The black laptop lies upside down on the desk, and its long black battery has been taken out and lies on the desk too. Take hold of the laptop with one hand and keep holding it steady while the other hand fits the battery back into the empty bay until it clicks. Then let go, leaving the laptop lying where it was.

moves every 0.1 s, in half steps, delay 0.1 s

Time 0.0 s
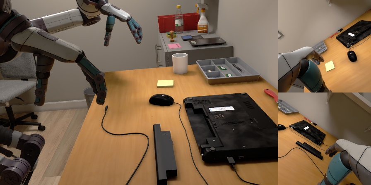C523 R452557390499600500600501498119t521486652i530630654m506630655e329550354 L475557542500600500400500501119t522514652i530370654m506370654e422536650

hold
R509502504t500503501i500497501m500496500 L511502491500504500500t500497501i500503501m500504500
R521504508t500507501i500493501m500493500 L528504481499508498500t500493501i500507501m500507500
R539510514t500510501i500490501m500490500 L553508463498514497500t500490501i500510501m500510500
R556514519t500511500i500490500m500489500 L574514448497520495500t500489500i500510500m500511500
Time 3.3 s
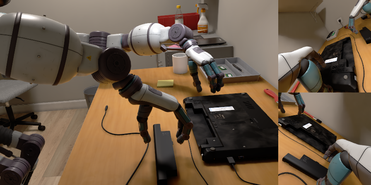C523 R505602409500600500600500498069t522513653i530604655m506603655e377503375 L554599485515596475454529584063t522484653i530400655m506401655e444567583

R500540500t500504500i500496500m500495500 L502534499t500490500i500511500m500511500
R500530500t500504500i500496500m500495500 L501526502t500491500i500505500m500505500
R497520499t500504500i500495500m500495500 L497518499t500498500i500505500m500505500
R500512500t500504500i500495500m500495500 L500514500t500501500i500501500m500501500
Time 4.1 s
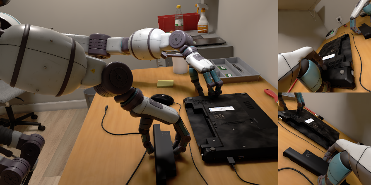C523 R504610409499600500600501498051t522522653i530593655m506594655e380506376 L554605485515596475454530584041t521473653i530413654m506412654e443570582

Rt500505499i500496499m500496499
Rt500510498i500493498m500495499
Rt501513498i500491498m500495499
hold
Rt501513498m500495499
R504502500
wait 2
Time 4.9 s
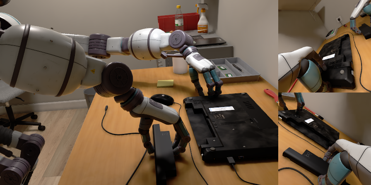C523 R504610409499600500600501498048t522523653i530591654m506592654e380506376 L555605485515595474454530584039t521473653i530415654m506413654e443570582

hold
R503484501501500497500t501516498i500489499m500495499
R505464504499500494500t502525495i500483497m501491498
R517442516499500487500t502529494i500481496m501490498
R529432532499500479500t503531493i500480495m500489497
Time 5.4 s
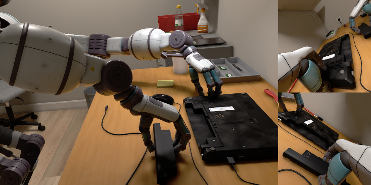C523 R505606409502600499600498498047t522523653i530591655m506591654e379504376 L555605485515595474454530584039t521473653i530415654m506413654e443570582

R543436544500500474500m500489497
R551452553500500469500i499480495
R557472559499500468500
R560484560499500468500
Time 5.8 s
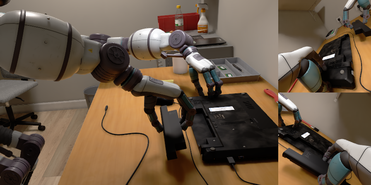C523 R513595417518598499598482498047t522523653i530590655m506591654e379503377 L555605485516595474454530584039t521473653i530415654m506413654e443570582

R560494560500500465500
R556504557500500465500
R546512549500500465500
R539514542499500468500
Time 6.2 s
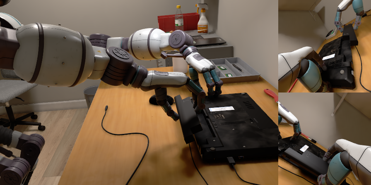C523 R525593429539592498592461498047t522523653i529590655m506591654e385514376 L555605485516595474454530584039t521473653i530415654m506413654e443570582

R528514530500500474500
R519512519500498481500
R509506506
R503504501501500495500
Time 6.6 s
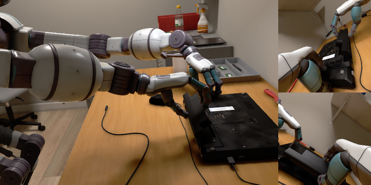C523 R532595436556583498583444499047t522523653i529590655m506591654e390527376 L555605485515595474454530584039t521473653i530416654m506413654e443570582

hold
R502502499500500500500
hold
hold
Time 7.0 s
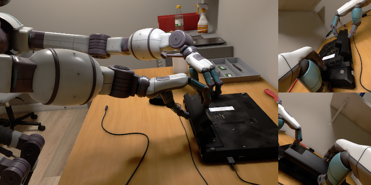C523 R532595436557582499582443499047t522523653i529590655m506591654e390527375 L555605485515595474454530584039t521473653i530416654m506413654e443570582

R504508500497498499500
R508514502496498500500
R508520502496498500500
R507520500
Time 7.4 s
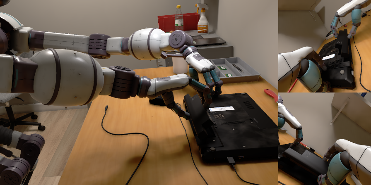C523 R533596436557582497582443501047t522523653i529590655m506591654e391528376 L555605485516595474454530584039t521473653i530416654m506413654e443570582

R503518501
R502512503
R501504506
hold
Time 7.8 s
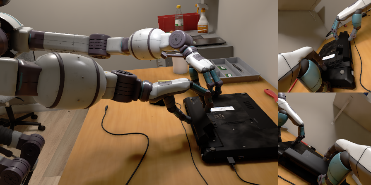C523 R534599436557582497582443501047t522523653i529590655m506591654e392529376 L555605485515595474454530584039t521473653i530416654m506413654e443570582

R501506502503500501500
R502510499504500500500
R502514496504500500500
R502516496504500500500
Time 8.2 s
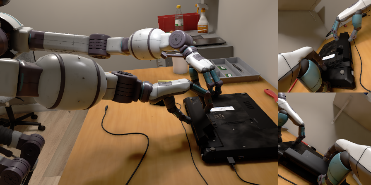C523 R534600437557582499582443500047t522523653i529590655m506591654e392531376 L555605485515595474454530584039t521473653i530416654m506413654e443570582

R501516497
R498514497
R498516497501500502500
R501518497501500506500
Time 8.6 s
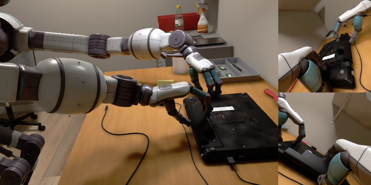C523 R533602436557582500582443499047t522523653i529590655m506591654e392532376 L555605485516595474454530584039t521473653i530416654m506413654e443570582

R506516499500500516500
R510504501498500524500
R510504501499500529500
R510504501501500528500
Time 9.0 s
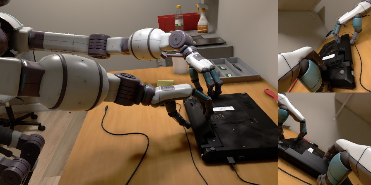C523 R534604436547588500588453499047t522523653i529590655m506591654e395524380 L555605485516595474454530584039t521473653i530416654m506413654e443570582

R506502499502500518500
hold
hold
R502502499
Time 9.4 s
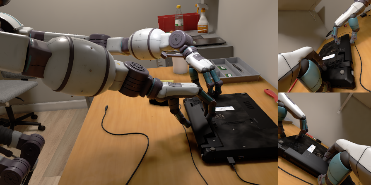C523 R534605436538593501593462499047t522523653i529590655m506591654e398518384 L555605485515595474454530584039t521473653i530416654m506413654e443570582

hold
R502504499t501516497i500490498m500495499
Rt500501500i500500501m500500501
Rt500499500i500501500m500501500
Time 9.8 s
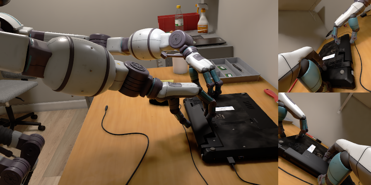C523 R534605436538593500593462499048t522523653i529592655m506592655e398518384 L555605485516595474454530584039t521473653i530416654m506413654e443570582

hold
Rt500499500i500500499m500500499
Rt500499500m500501500
Rt500495500i500504500m500504500
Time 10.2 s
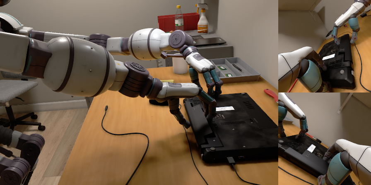C523 R534605436538593500593462499052t522521653i530593655m506593655e398518384 L555605485516595474454530584039t521473653i530416654m506413654e443570582

Ri500505500m500505500
Rt500498500i500505500m500505499
Ri500502500m500501500
Ri500499500
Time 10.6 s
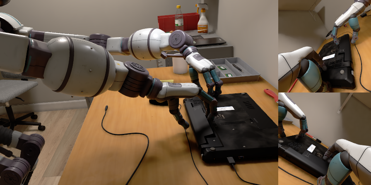C523 R534605436538592500592462499059t522518653i530598655m506598655e398518384 L555605485516595474454530584039t521473653i530416654m506413654e443570582

R503502501i500499500m500499500
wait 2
R502502499
R502500499
R504496500499502505500
R509490499498502515500
R505482504499502522500
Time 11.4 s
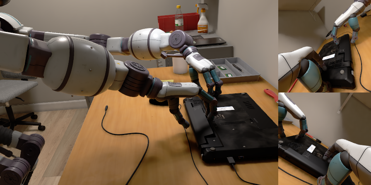C523 R534604436536593500593464499059t522518653i530597655m506597654e399514387 L555605485516595474454530584039t521473653i530416654m506413654e443570582

R492476502498502524500e512428542
R481482500500502523500e504446530
R479496496500500523500e501462521
R487510498501500521500e508482516
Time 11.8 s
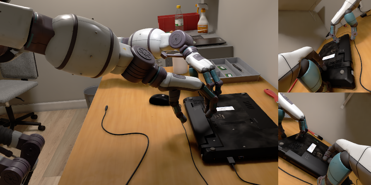C523 R531600436521598499598479498059t522518653i530597655m506597654e401502393 L555605485516595474454530584039t521473653i530416654m506413654e443570582

R498518501500500516500e512500512
R505524501500500512500e516516507
R509526499500500507500e515524502
R509534499500500507500e513528499
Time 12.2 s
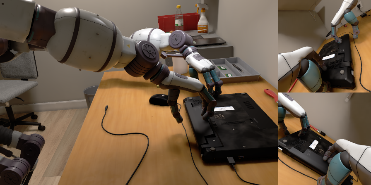C523 R530602436512599499599488498059t522518653i529597654m506598654e403504394 L554605485516595474454530584038t521473653i530416654m506413654e443570582

R509538499500500507500e516532500
R506528499e509528495
R503534498e507530493
R503536498i501502501e510526496
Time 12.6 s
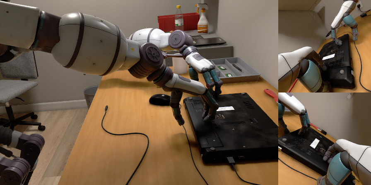C523 R531604437511599500599489498057t522518653i529596654m506596654e404508393 L554605485516595474454530584038t521472653i530416654m506413654e443571582

R502536499500500507500m500502501e510518501
hold
Ri502504501m500503502
hold
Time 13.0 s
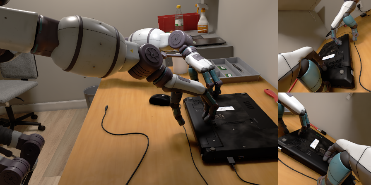C523 R532605437512599500599488498057t522518653i529595654m506596654e403510392 L554605485516595475454530584037t521472652i530416654m506413654e443570582

R502532499t499499500i502506501m500505502 L503512498t501497500i500501500m500502500
R502518499t499496500i502511501m500510502 L503498501t501507502i500491503m500492502
R499498498t500492500i502516501m500515502 L500478504t501527503i500473504m500479503
R492466498t500490500i502520500m500520501 L496448512t501535501i500459500m500459500
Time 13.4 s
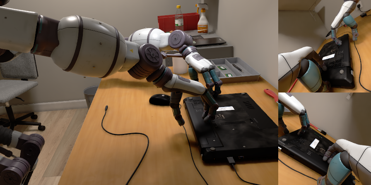C523 R531604436511599500599489498061t521516653i530598655m506598654e403509392 L554604485515596475454529584045t521475654i530411656m506410656e443570583

R484434500t500489500i500517499m500522499 L491424520t501529498
R471410502t500488500i499508499m500510499 L483410527t500519496i500481496m500478497
R462410502t500488500i498505500m500505499 L480412529e505460539
R461422501t500488500i499506500m500503500 L484424531e503462540
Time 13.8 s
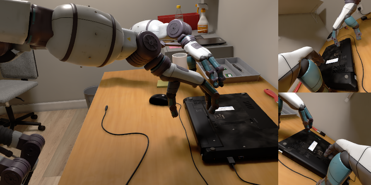C523 R527591436509600499600491498096t521502654i531618654m506620654e396502389 L552589490515596475454529584119t522511653i530372654m506371655e444563591

R462434502t500489499i499504501m500507500 L487434529501500502500e502466534
R467450499t500490498i500506500m500509500 L489450523i500499500e500476526
R474464500i500505499m500507500 L492462517
R488482500i500505499 L495482508
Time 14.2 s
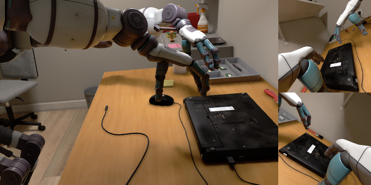C523 R520579436508600499600492498118t521489652i530626655m506628655e389498386 L549577495515596476454529584119t521514652i530371654m506370654e444558597

R498498501
R503504501 L502502499
hold
hold
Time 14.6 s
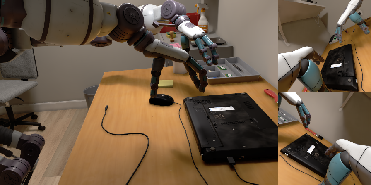C523 R519578437508600499600492498119t521486652i530627654m506630655e389497386 L549575495515596476454528584119t521514652i530372654m506370654e444557597

hold
hold
R500502500
R497500499
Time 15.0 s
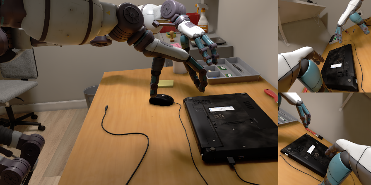C523 R519578437508600499600492498119t521486652i530627654m506630655e389497386 L549575495515596476454529584119t521514652i530372654m506370654e444557597

hold
hold
hold
hold
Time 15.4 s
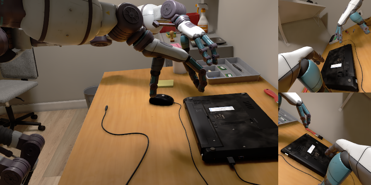C523 R519577436508600499600492498119t521486652i530627654m506630655e388497385 L549575495515596476454529584119t521514652i530372654m506370654e444557597

hold
hold
hold
hold
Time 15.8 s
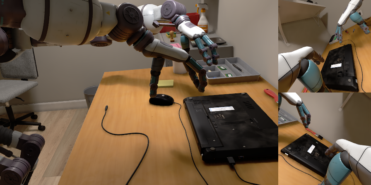C523 R519578437508600499600492498119t521486652i530627654m506630655e388497385 L549575495515596476454529584119t521514652i530372654m506370654e444557597

hold
hold
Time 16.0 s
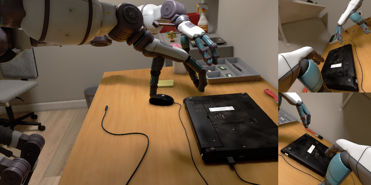C523 R519578437508600499600492498119t521486652i530627654m506630655e388497385 L549575495515596476454529584119t521514652i530372654m506370654e444557597

hold
hold
hold
hold
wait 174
done
